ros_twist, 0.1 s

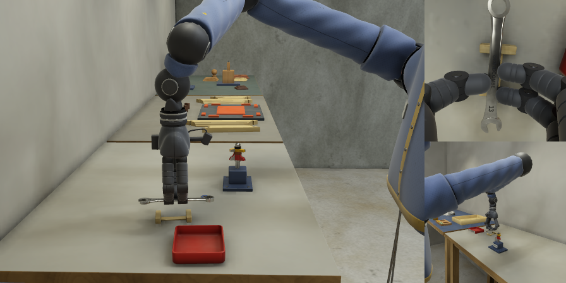R 695 188 47, 0 -1 -100, -24 97 -1, 5, tips 0 -16 159, 15 12 161, -15 12 161. Base. Camera 447 1230 440, 15 -96 -23, -99 -15 -1

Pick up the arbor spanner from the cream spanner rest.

twist: {linear: {x: -0.038, y: -0.172, z: 0.095}, angular: {x: 0.00, y: 0.01, z: 0.73}}
gripper: {position: 0.000}
thumb: {thumb_x: 0.000, thumb_y: 0.000, thumb_z: 0.000}
index: {index_x: 0.000, index_y: 0.000, index_z: 0.000}
middle: {middle_x: 0.000, middle_y: 0.000, middle_z: 0.000}
cmd_vel: {linear: {x: 0.000, y: 0.000}, angular: {z: 0.00}}
